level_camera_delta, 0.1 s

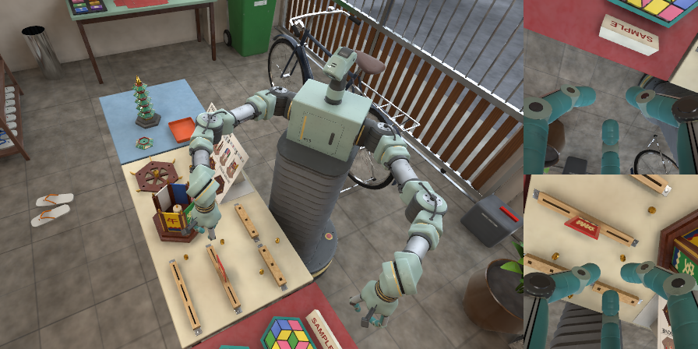R -119 946 552, 0 100 1, -42 -1 91, 24, tips 0 -20 147, 17 10 147, -17 10 147. L 374 936 299, 0 100 0, -98 0 19, 34, tips 0 25 147, 22 -13 147, -21 -13 147. Base. Camera 1241, 5 76 65, 100 -7 0

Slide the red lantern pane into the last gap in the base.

R523547472499521500501t500500500i500500500m500500500 L500500500500500500501t500500500i500501501m500500500 B500500500
